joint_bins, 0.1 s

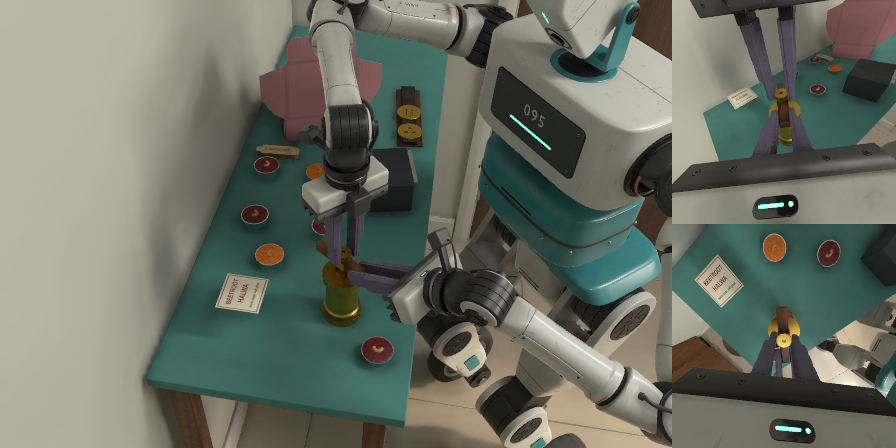R joints 110 17 -103 87 -70 85 153, 467 -41 165, 0 0 -100, -100 -8 0, 26. L joints 41 42 -44 119 -102 54 -17, 455 -1 143, 27 -82 -50, -95 -31 0, 19. Torso joints 318. Base. Camera 859 624 1025, -34 -61 -72, -88 48 1

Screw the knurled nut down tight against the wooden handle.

128 128 128 128 128 128 133 71 128 128 128 128 128 128 128 0 128 128 128 128
